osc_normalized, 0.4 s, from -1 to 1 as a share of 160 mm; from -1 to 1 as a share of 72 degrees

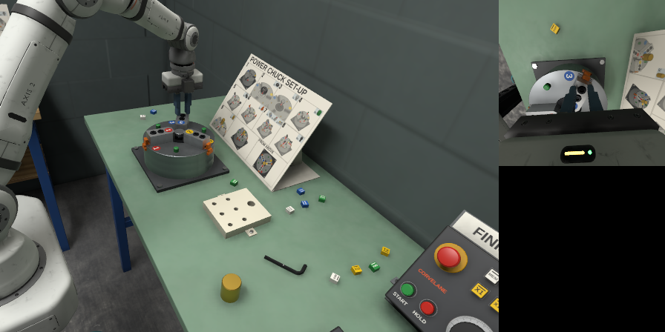R 598 277 998, 0 0 -100, 100 -5 0, 21. Base. Camera 146 -556 1474, 55 60 -58, 79 -61 12

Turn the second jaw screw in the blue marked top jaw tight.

[0.000, -0.002, -0.024, -0.001, 0.000, 0.024, 1.00, 0.000, 0.000, 0.000]
